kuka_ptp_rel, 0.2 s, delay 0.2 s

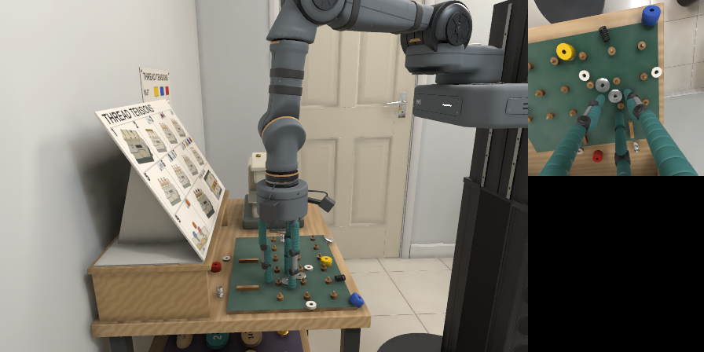R joints -34 14 74 100 0 7 -18, 517 202 26, 0 0 -100, -55 83 0, 44. Torso joints 865. Base. Camera 561 832 413, -2 -96 -26, -100 2 -2

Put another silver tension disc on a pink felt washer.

PTP_REL {A1 0.03, A2 0.01, A3 0.09, A4 -0.08, A5 -0.14, A6 0.02, A7 0.09}
